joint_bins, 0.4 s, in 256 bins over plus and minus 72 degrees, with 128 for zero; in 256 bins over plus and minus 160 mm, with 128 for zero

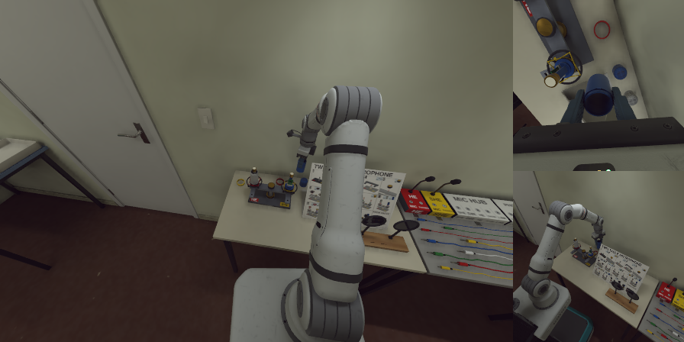R joints 7 40 91 0 49 -70, 650 -76 238, 1 0 -100, 89 -46 1, 41. Torso joints 597. Base. Camera 4 151 849, 69 0 -72, 1 -100 0

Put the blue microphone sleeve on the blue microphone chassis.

127 120 133 128 132 78 83 128 128 128 128
